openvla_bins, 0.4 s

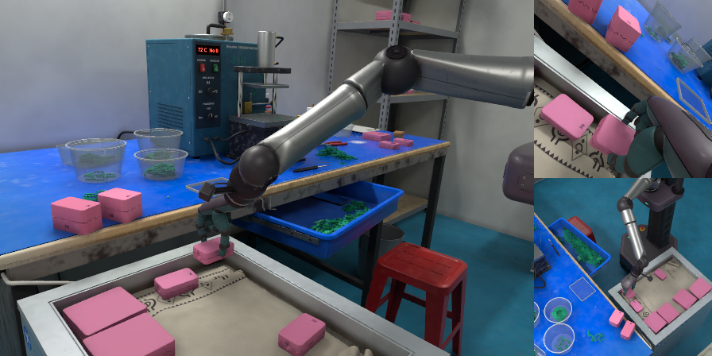R -119 147 858, -6 95 31, -71 -26 65, 30, tips 15 16 124, 15 77 125, 6 45 62, -10 42 57, -22 42 51. Camera 466, 4 -96 -28

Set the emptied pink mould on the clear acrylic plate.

128 127 128 128 128 128 39 128 128 128 128 128 128 128 128 128 128 128 128 128 128 128
